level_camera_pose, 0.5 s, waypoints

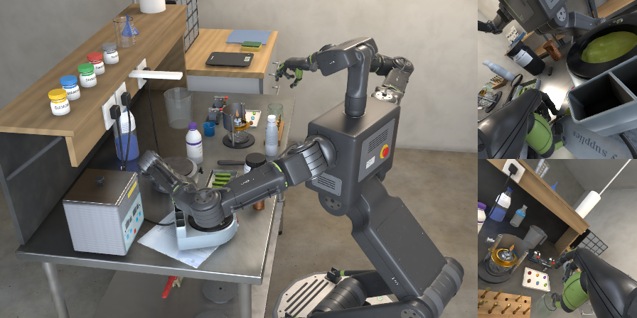R 163 847 1945, -37 91 19, -80 -41 44, 23, tips 4 19 123, 21 80 126, 5 33 83, -13 81 122, -21 38 54. L -196 1073 1436, 0 100 0, -94 0 -34, 7, tips 18 -31 106, 18 -63 108, 6 -43 74, -10 -41 65, -21 -39 60. Base. Camera 1873, -1 52 85, 100 2 0
R541712736463591519420459544023t500500500i500500500m500500500r500500500l500500500 L451768609500600500406500466007t500500500i500500500m500500500r500500500l500500500 B500500500

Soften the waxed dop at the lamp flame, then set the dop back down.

Rl500501500 Lt500499501
